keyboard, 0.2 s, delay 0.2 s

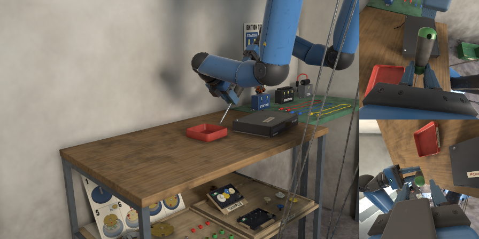R 258 176 1407, -51 75 -42, 58 66 48, 54. L 196 263 1355, 55 71 45, 63 0 -77, 26. Base. Camera 427, -1 24 97, 100 4 0

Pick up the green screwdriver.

R> a3 f4 s2 L> w1 x26
